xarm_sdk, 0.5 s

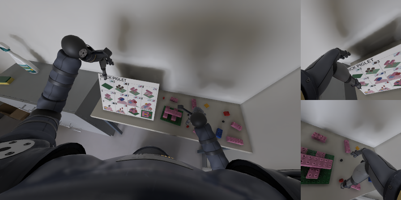R 403 -249 864, 2 0 -100, 82 -57 2, 96, tips 15 -12 123, 24 106 124, 6 106 125, -10 41 66, -22 40 59. L 535 282 1111, 0 0 -100, -100 0 0, 96, tips 15 12 123, 21 -106 124, 4 -106 125, -13 -107 122, -28 -104 102. Base. Camera 118 6 1508, 52 5 -85, 9 -100 0
right.set_servo_cartesian([402.9, -249.2, 863.6, 179.1, -1.0, 55.4])
right.set_gripper_position(850)
right.move_thumb(15.1, -11.7, 122.7)
right.move_index(23.9, 106.0, 124.2)
right.move_middle(6.3, 106.0, 125.3)
right.move_ring(-9.8, 40.6, 65.5)
right.move_little(-21.7, 39.5, 59.4)
left.set_servo_cartesian([535.3, 281.9, 1110.6, 180.0, 0.0, -90.0])
left.set_gripper_position(850)
left.move_thumb(15.1, 12.0, 123.1)
left.move_index(21.1, -105.7, 124.2)
left.move_middle(4.0, -106.2, 125.3)
left.move_ring(-12.5, -106.9, 121.5)
left.move_little(-28.1, -104.4, 102.2)
base.move(0.0, 0.0, 0.0)

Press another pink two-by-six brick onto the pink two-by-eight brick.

right.set_servo_cartesian([355.1, -380.7, 853.5, 179.5, -0.2, 28.8])
right.move_thumb(15.1, -12.2, 122.6)
right.move_index(23.8, 106.2, 124.1)
right.move_middle(6.2, 106.8, 125.1)
right.move_ring(-9.8, 39.8, 65.7)
right.move_little(-20.8, 39.5, 59.3)
left.set_servo_cartesian([535.4, 282.0, 1110.4, 180.0, 0.0, -90.0])
base.move(0.1, 0.0, 0.0)
